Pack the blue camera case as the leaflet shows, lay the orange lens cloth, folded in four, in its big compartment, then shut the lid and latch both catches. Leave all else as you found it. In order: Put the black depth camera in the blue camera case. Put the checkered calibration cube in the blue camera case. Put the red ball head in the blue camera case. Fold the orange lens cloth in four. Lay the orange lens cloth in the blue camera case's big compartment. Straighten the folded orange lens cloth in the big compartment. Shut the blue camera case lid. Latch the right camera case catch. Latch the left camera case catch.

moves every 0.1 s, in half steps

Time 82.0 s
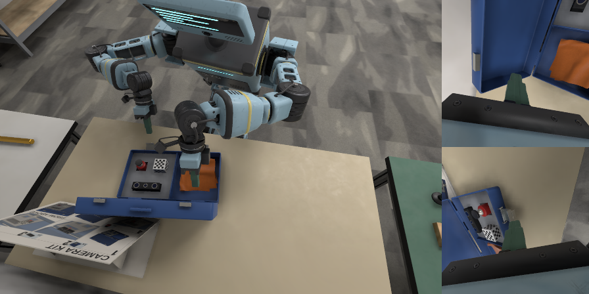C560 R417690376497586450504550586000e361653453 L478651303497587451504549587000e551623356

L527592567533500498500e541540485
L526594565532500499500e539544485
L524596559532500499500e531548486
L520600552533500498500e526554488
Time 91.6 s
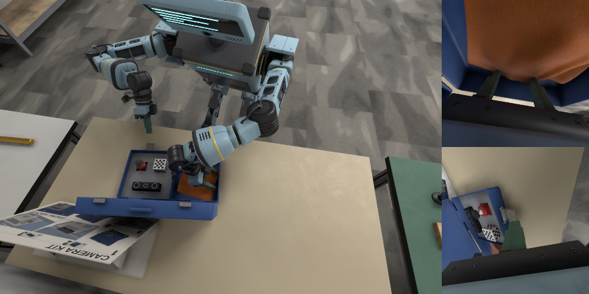C560 R417690376497586450504550586000e361653453 L488703326549587498505500600059e532641355

L499508498502502533500
L500508500503502537500
L500508500503500537500
L500506500501500538500
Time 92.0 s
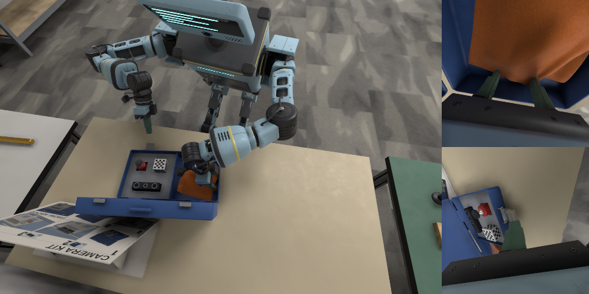C560 R417690376497586450504550586000e361653453 L489703326526597499505500600059e547641352

L500506500501500536500
L502508499501500536500
L500506500500500530500
hold
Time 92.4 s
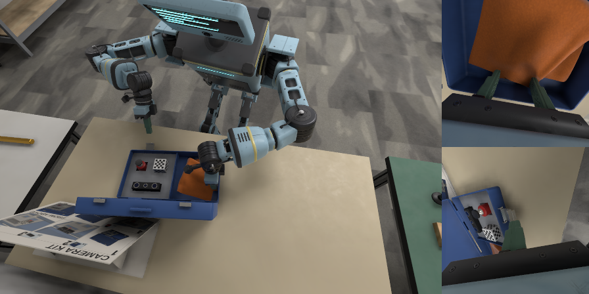C560 R417690376497586450504550586000e361653453 L489704326500600499505501600060e561643351

hold
hold
hold
L500504500501500502507
L501506502
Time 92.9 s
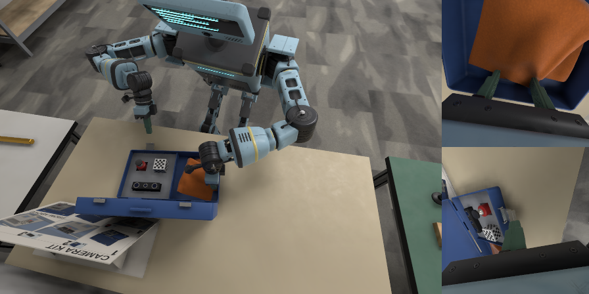C560 R417690376497586450504550586000e361653453 L489704326500600499505501600060e562643351

L502506506500500500514
L501506508
L502506510500500500508
L500506511
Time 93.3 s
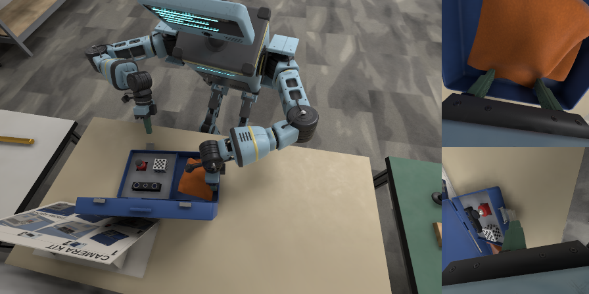C560 R417690376497586450504550586000e361653453 L489704328500600499505501600081e563643351

L502504510502500499507
L500506511
L499506509500500500507
L500504511
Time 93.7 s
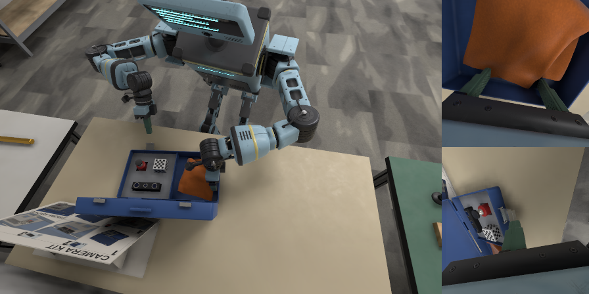C560 R417690376497586450504550586000e361653453 L489704329500600499505501600094e563643351

L499504509503500501507
L499506509
L501506508502502499507
L500506511
